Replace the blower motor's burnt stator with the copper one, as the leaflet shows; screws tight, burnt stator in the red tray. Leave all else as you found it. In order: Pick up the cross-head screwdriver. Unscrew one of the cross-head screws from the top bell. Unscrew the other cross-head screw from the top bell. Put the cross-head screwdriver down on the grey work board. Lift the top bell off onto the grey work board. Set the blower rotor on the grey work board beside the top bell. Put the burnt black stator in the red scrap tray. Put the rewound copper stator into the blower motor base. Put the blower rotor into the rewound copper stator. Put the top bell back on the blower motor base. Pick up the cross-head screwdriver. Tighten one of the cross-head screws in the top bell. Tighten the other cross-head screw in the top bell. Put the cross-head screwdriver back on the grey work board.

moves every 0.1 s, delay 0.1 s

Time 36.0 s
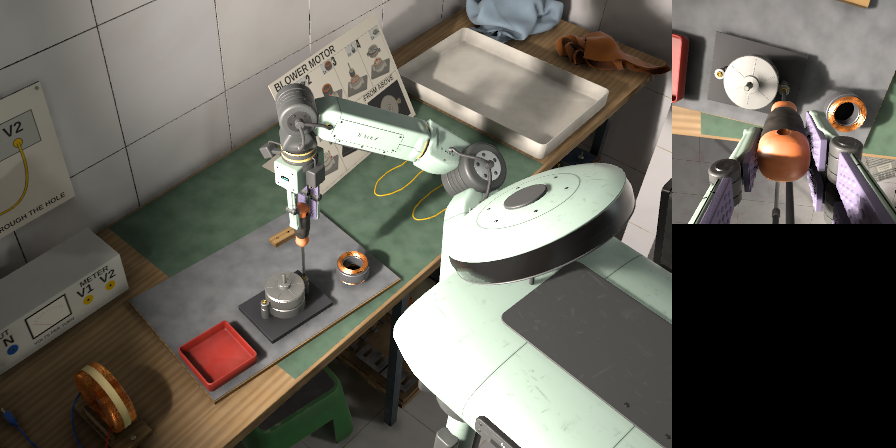C544 R486761526501600500551500586031e566739531

R500502502500439500500e497507504
R500502502500439500500e497508504
R500502502500439500500e499505502
R500502501500439500500e501502501
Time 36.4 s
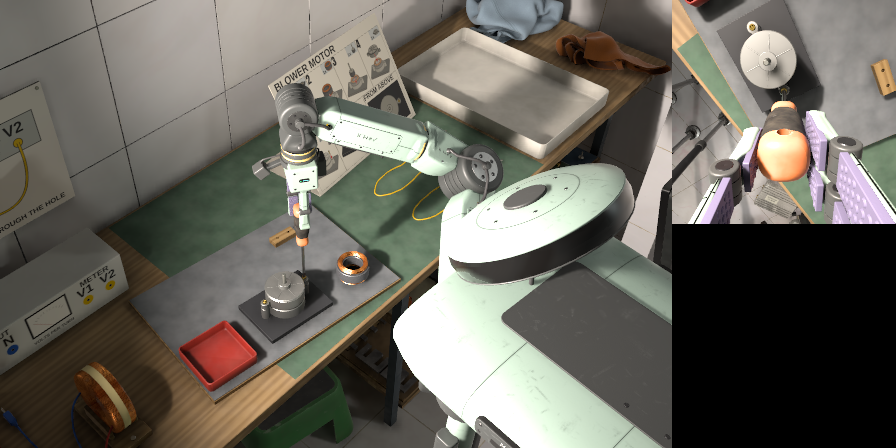C544 R486761527501600500467500594031e565741532

R499502501500438500500e501502501
R499502501500439500500e500502501
R499502501500438500500e500502501
R499502501500439500500e500502501
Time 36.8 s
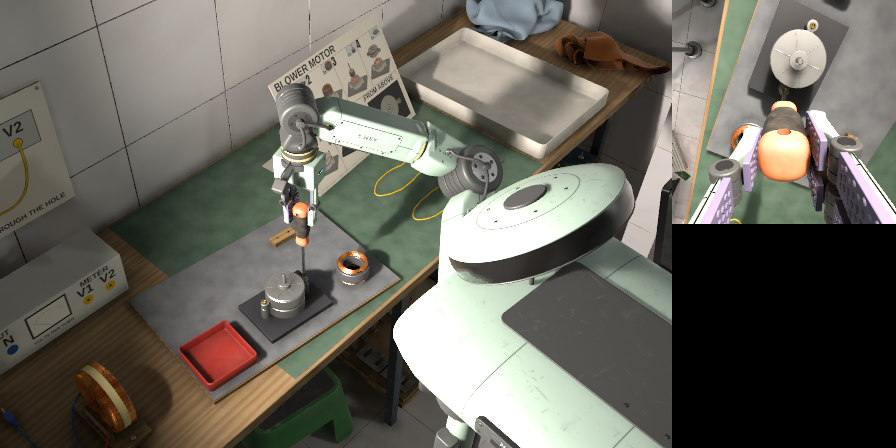C544 R486761527500600501406500535031e565741533

R499502501500439500500e500502501
R499502500500439500500e500502501
R499502500500439500500e500502501
R499502500500440500500e499502501
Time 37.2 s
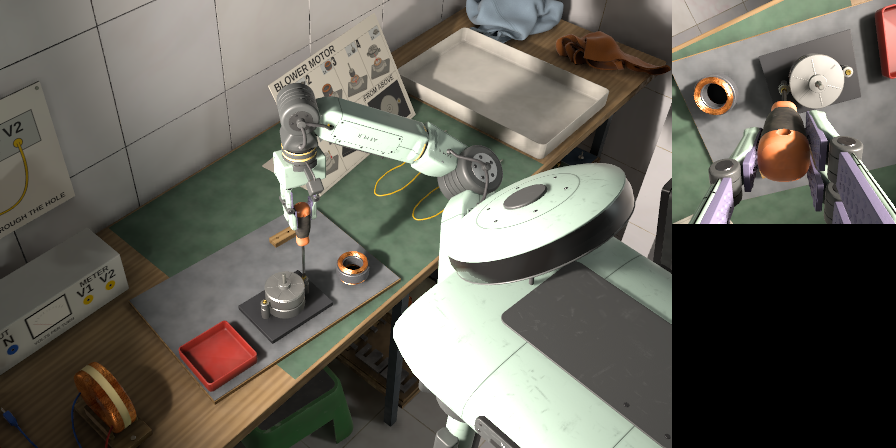C544 R486761527499600501413500450031e565742533

R499502500500439500500e499502501
R499502499500443500500e499501500
R499500500500462500500e500498499
R499497500500489500500
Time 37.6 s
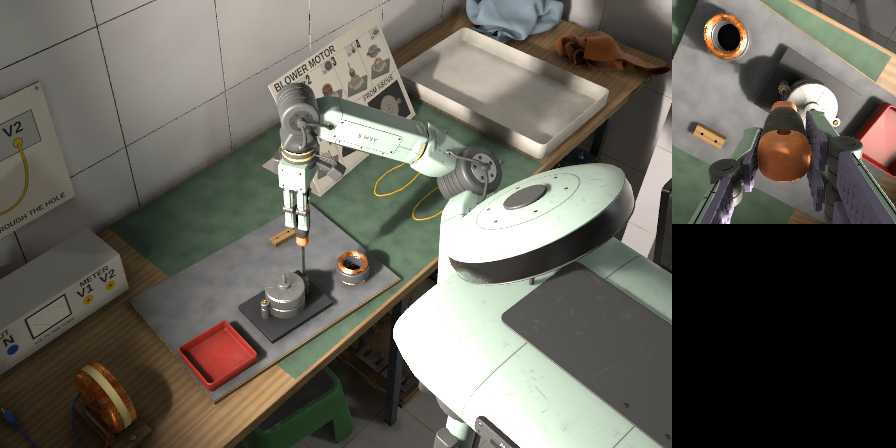C544 R485760527499600500476500403031e565743533

R500497501500521500500
R501498500501546500500e511477486
R501499500500557500500e511476485
R501499501500560501500
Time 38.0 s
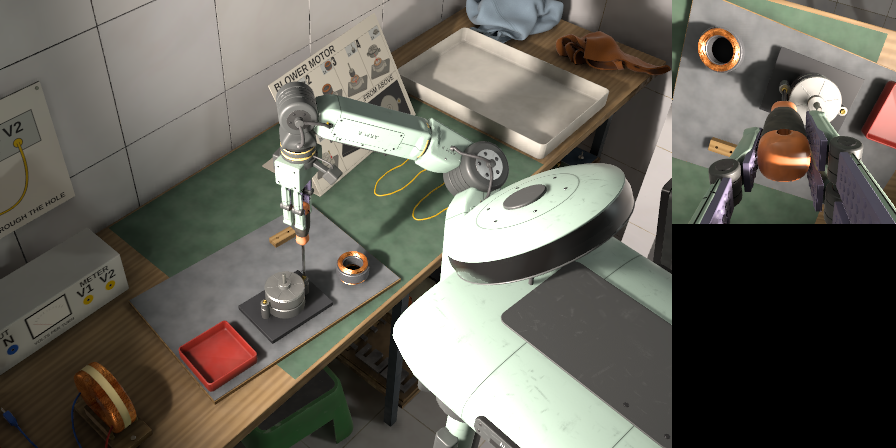C544 R485760527500600501441501419031e567737530

R501500501500560501500e506487491
R501500500500561500500e503491494
R500499500500560500500e500497498
R501499500500561500500e500499499
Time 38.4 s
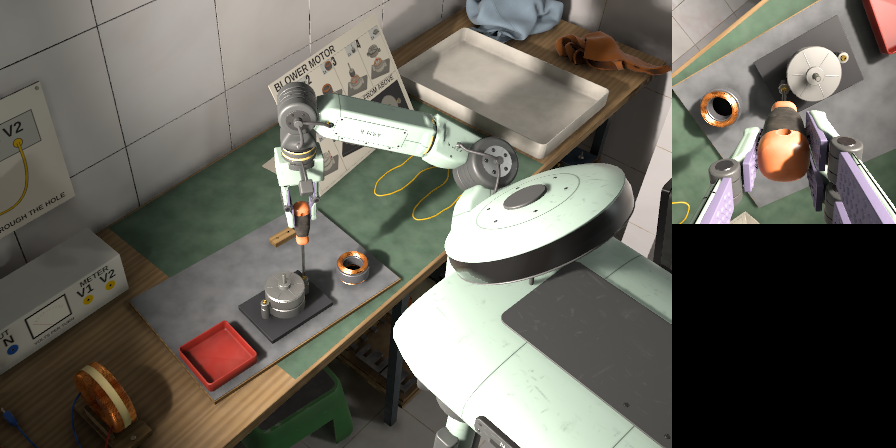C544 R486760527500600501400500492031e570731526

R501500499500560500500e500499499
R501500499500560500500e500500500
R501500499500561500500e499502502
R500500499500562500500e499502502
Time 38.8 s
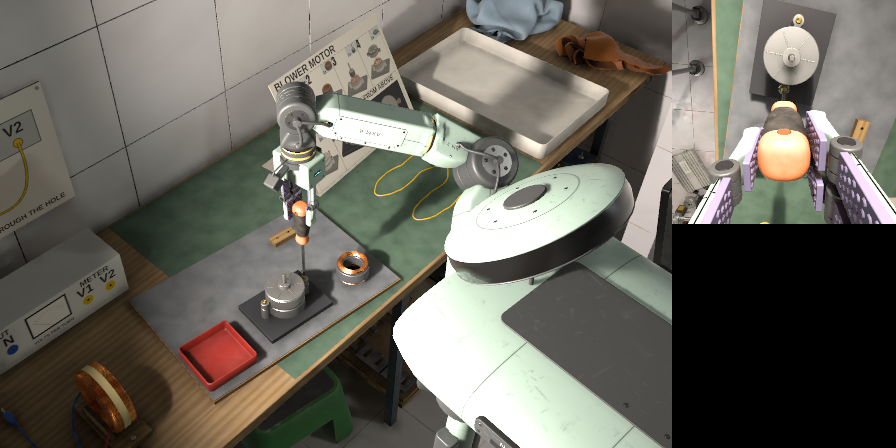C544 R486760527501600501430500571031e570730525

R500500499500560500500e499501501
R500500499500561500500e501498498
R500500499500561500500e501499499
R500499500500561500500e500501501
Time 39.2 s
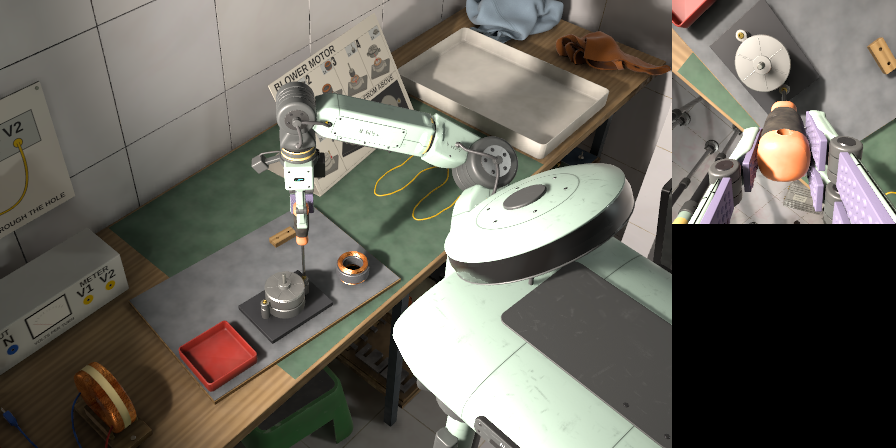C544 R486760527501600500509500600031e570730526

R499499500500560500500e500500500
R499500499500560500500e501500499
R499500499501560500500e500501500
R499500500501561500500e500502501
